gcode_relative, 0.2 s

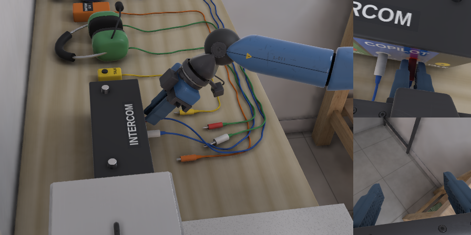R 469 -6 127, 61 43 -67, 76 -54 35, 94. L 360 776 52, 4 64 -77, 100 -7 0, 14. Base. Camera -428 942 772, 71 -20 -67, -23 -97 4

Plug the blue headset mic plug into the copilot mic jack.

T2 G91 G1 X0.0 Y0.0 Z0.0 A-0.3 B-0.1 C-0.2 S28.0
M100 (base) 0.0 -0.4 0.0
